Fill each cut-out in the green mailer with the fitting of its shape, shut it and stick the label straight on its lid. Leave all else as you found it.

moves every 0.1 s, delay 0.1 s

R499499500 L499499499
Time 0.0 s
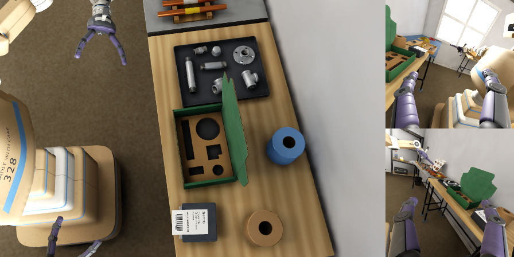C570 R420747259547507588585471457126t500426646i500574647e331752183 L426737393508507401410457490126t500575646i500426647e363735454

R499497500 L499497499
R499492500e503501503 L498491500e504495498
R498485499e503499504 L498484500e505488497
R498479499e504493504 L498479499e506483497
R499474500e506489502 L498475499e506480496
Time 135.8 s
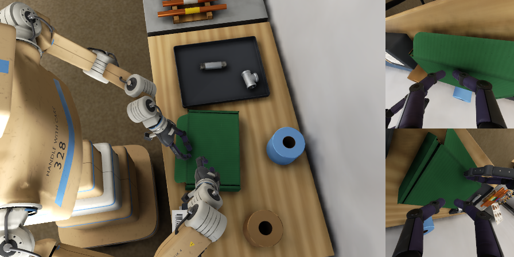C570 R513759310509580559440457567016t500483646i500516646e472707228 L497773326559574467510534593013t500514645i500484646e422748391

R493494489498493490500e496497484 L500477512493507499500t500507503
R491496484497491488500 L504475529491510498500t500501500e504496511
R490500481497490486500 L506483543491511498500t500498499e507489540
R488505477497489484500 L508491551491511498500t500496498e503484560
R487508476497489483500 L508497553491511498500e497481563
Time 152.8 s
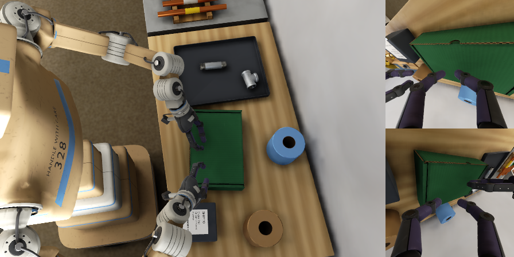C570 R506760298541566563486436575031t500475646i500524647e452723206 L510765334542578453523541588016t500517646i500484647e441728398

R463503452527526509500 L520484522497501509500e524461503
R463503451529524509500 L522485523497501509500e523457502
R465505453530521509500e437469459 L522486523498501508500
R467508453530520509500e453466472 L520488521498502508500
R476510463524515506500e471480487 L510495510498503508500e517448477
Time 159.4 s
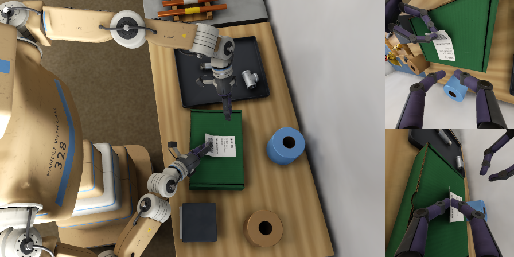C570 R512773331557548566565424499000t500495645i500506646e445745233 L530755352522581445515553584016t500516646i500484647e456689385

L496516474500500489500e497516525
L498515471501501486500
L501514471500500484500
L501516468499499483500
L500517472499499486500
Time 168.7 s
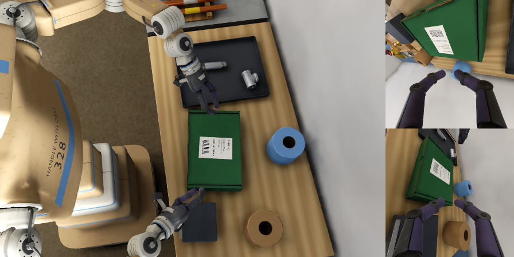C570 R503753289557548566565424499018t500482646i500517646e436722192 L518751357549568445533544584016t500517646i500484647e441702427

L510516471500500501500
L512519465500500502500
L513521461
L512521462500500501500
L511521465500499501500
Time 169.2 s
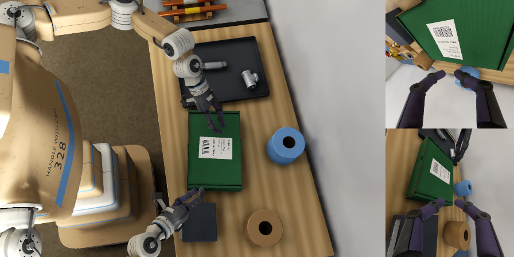C570 R504753289557548566565424499018t500482646i500517646e436722192 L525761339546569445532545583016t500517646i500484647e449707409

L510520470500499501500
L506519482
L502518492500500500500
L499519499
L498518500
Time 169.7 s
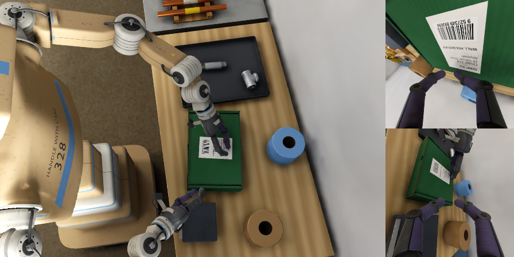C570 R504753289557548566565424499018t500482646i500517646e436722192 L529773328545570445531546583016t500517646i500484647e451711395

L498512501
L496509499t500505503
Lt500509505
L495505498t500511506
L495496499t500514506
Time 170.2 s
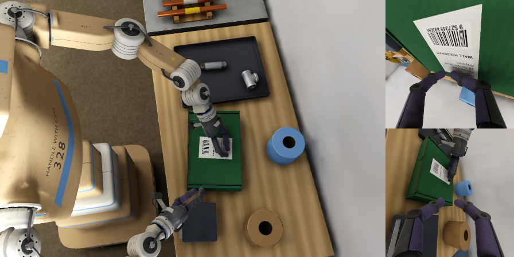C570 R503753289557548566565424499018t500482646i500517646e436722192 L530775328546570445531545584008t500508642i500484647e451711394

L493488499t500515506
L480489501t500514505
L467495503t500508502e491506531
L474507503t500498499
L488516502t500494498
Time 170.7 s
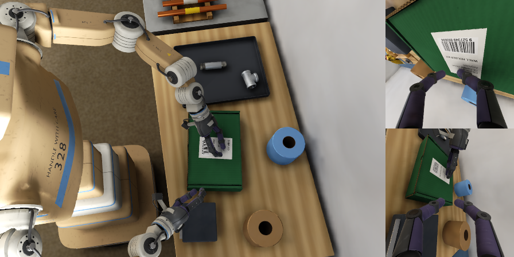C570 R504753289557548567564424499018t500482646i500517646e436722192 L521772328546570445531545584022t500523649i500484647e448713404

L496515500t500496498
hold
L496508499
L496505499t500509504
L496496499t500510505
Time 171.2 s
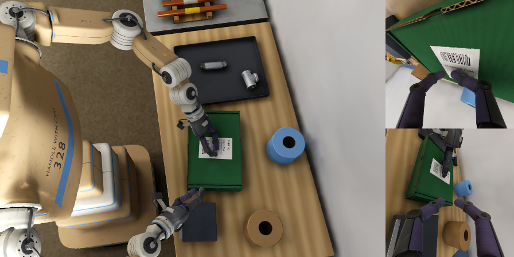C570 R504753289557548566565424499018t500482646i500517646e436722193 L520775329547570445531545584009t500510642i500484647e448714404

L493487499t500512505
L480488501t500510504
L468494503t500504501
L474508503t500497499
L490516501t500495498
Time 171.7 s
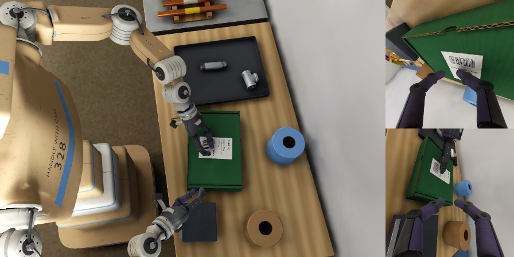C570 R503753289557548567564424499018t500482646i500517646e436722192 L511773329546570445531545584021t500521648i500484647e445716411

L498513500
L498509500
Lt500506503
L497504499t500508504
L496495499t500509505
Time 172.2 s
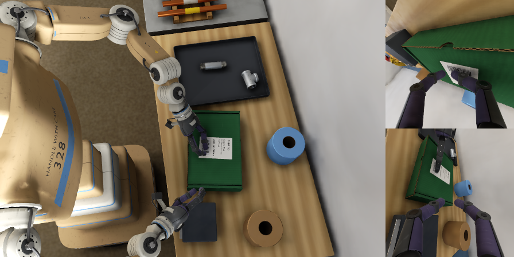C570 R504753289557548566565424499018t500482646i500517646e436722193 L511775329546570445531545584010t500510643i500484647e444717411

L497485499t500510505
L499477504t500509503
L498472510t500502500
L494470522t500497499
L490470533t500496498e493481529
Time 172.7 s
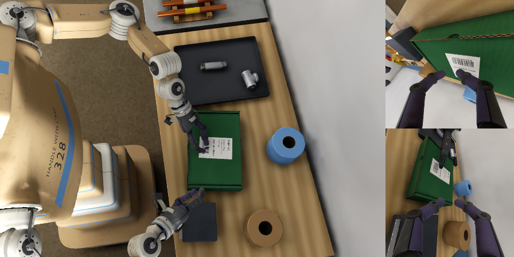C570 R504753289557548567565424499018t500482646i500517646e436722192 L509766332546570445531545584020t500520648i500484647e444712416

L488470540
L487474542
L488475542
L488476540
L490480533
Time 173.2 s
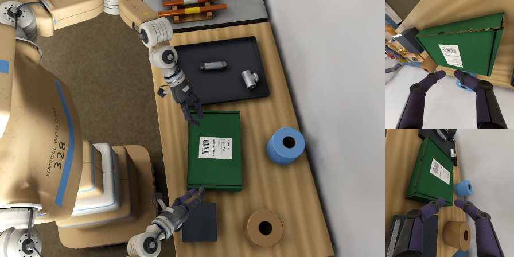C570 R503753289557548567564424499018t500482646i500517646e436722192 L504752353546570445531545584016t500517646i500484647e435703434

L492486524
L496492512
hold
hold
hold
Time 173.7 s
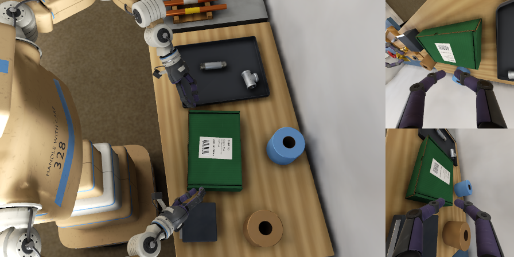C570 R504753289557548566565424499018t500482646i500517646e436722192 L501747361545570445531546584016t500517646i500484647e432701438

hold
hold
hold
hold
hold
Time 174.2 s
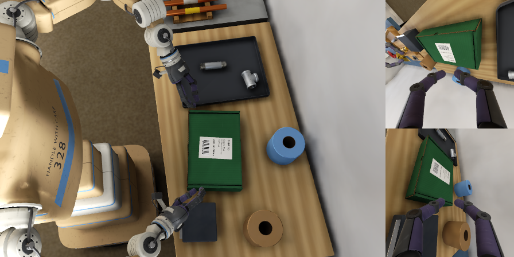C570 R503753289557548566565424499018t500482646i500517646e436722192 L501747361545570445531546584016t500517646i500484647e432701438

hold
hold
hold
hold
hold
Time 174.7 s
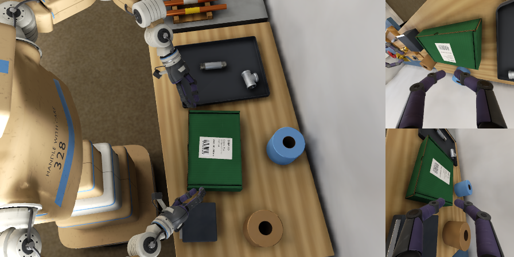C570 R504753289557548566565424499018t500482646i500517646e436722192 L501747361545570445531546584016t500517646i500484647e432701438

done
